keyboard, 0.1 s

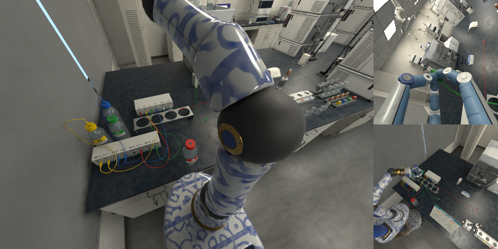R 36 63 609, 38 14 91, -4 99 -14, 1, tips 0 -4 139, 11 2 143, -10 2 143. Base. Camera 796, 0 75 66, 100 0 0

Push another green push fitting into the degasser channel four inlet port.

> a7 f16 s3 k1 q1 z18
